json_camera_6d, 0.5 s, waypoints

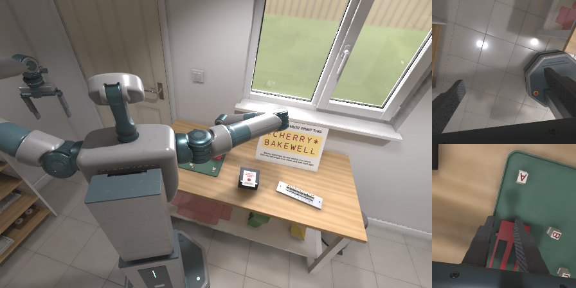R 27 62 1432, -4 74 67, -98 -14 10, 32. L -808 -143 1080, -4 74 67, 98 -9 16, 128. Base. Camera 1112, 4 -74 -67
{"right": {"position": [0.027, 0.062, 1.432], "rotation": [-0.173, 0.658, -0.733, -0.984, -0.142, 0.104], "gripper": 0.032}, "left": {"position": [-0.808, -0.143, 1.080], "rotation": [-0.177, -0.669, 0.722, 0.983, -0.091, 0.157], "gripper": 0.128}, "base": [0.000, 0.000, 0.000]}

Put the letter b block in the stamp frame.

{"right": {"position": [-0.081, 0.046, 1.485], "rotation": [-0.379, 0.616, -0.690, -0.924, -0.283, 0.256], "gripper": 0.032}, "left": {"position": [-0.809, -0.143, 1.081], "rotation": [-0.177, -0.669, 0.722, 0.983, -0.092, 0.156], "gripper": 0.128}, "base": [0.000, 0.000, 0.000]}
